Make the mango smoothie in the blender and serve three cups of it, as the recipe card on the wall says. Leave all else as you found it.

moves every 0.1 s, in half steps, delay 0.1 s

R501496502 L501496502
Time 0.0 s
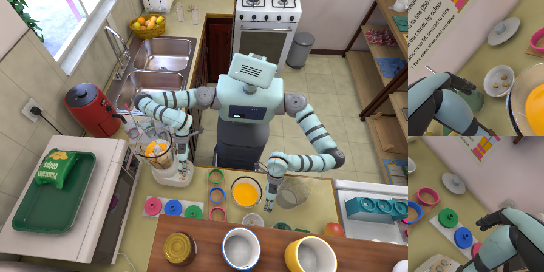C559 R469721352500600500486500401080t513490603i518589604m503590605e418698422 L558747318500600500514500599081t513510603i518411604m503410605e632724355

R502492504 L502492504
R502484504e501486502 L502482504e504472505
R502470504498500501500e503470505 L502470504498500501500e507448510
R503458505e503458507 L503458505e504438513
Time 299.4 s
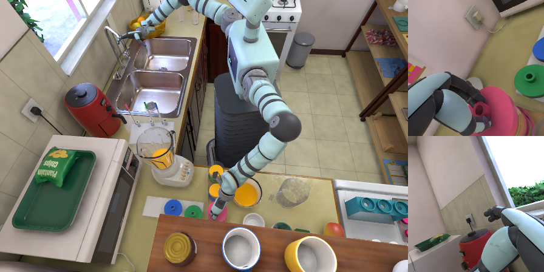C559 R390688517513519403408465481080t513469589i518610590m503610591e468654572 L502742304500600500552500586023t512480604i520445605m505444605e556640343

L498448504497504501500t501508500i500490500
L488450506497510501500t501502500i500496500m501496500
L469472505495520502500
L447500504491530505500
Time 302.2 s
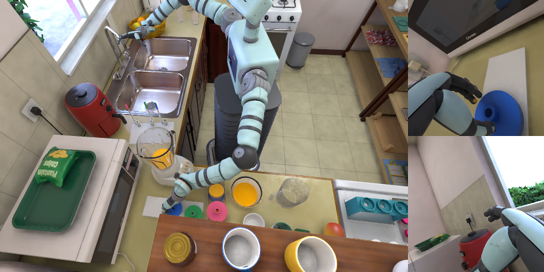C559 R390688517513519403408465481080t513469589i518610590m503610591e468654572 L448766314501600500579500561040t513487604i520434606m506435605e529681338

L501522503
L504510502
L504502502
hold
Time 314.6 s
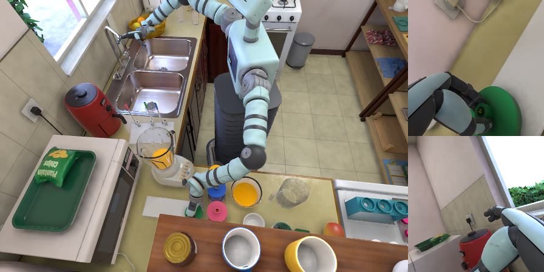C559 R390688517513519403408465481080t513469589i518610590m503610591e468654572 L474770307507600497536500593016t512482605i520453606m505454605e537678336

L505444509500520500500
L507432514500530500500
L509426518500538500500
L509424524500542500500
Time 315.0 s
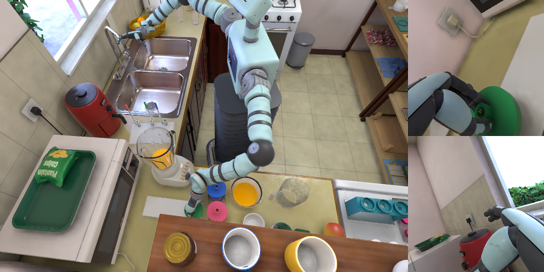C559 R390688517513519403408465481080t513469589i518610590m503610591e468654572 L475758309507600496553500585016t512482605i520453606m505454605e541669336

L508424530500546500500
L507424545503550499500
L505426564503554499500
L504438580500556500500
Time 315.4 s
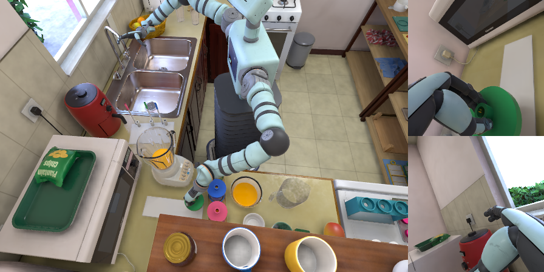C559 R390688517513519403408465481080t513469589i518610590m503610591e468654572 L476744315505600494576500565016t512482605i520453606m505454605e550653338

L507450592500558500500
L512468601503560499500
L517484603503560499500
L529500598502558501500
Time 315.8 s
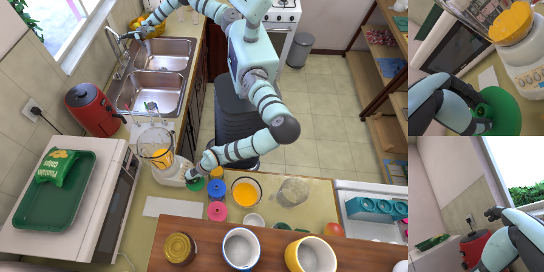C559 R390688517513519403408465481080t513469589i518610590m503610591e468654572 L477733338502600492598500520016t512482605i520453606m505454605e556642342

L544512589502558501500
L560518570503556499500
L572518545503552499500
L575514520502546501500
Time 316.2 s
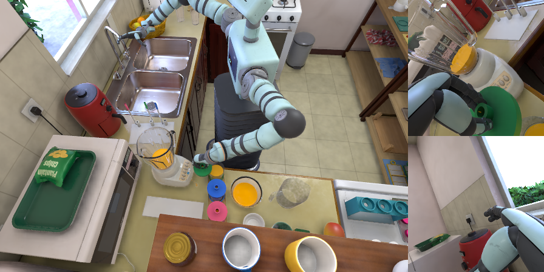C559 R390688517513519403408465481080t513469589i518610590m503610591e468654572 L487735354498600492598500478016t512482605i520453606m505454605e558638344

L569510504500540500500
L555508497501530498500
L537504497501518498500e489486508
L519502498501508498500
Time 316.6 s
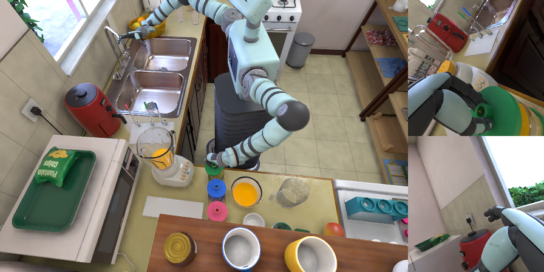C559 R390688517513519403408465481080t513469589i518610590m503610591e468654572 L500737355496600493588500453016t512482605i520453606m505454605e560632347

hold
hold
L504496502
L504498502
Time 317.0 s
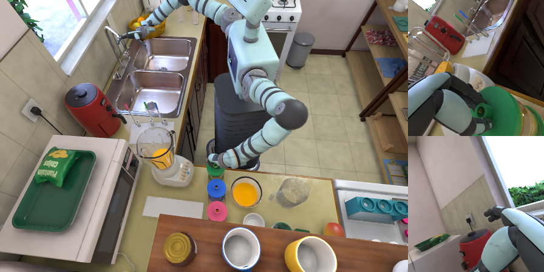C559 R390688517513519403408465481080t513469589i518610590m503610591e468654572 L501738355496600493587500451016t512482605i520453606m505454605e559631348

L505504503
L505510504
L503518504
L502522501
